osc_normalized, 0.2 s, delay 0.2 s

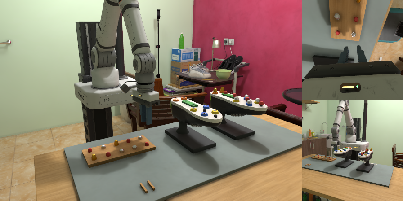R 504 -6 101, -1 1 -100, -99 -14 1, 25. Base. Camera 1236 -423 445, -82 49 -30, 52 85 -2

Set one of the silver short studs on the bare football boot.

[-0.002, -0.042, -0.056, 0.006, 0.006, 0.139, 0.55, 0.000, 0.000, 0.000]
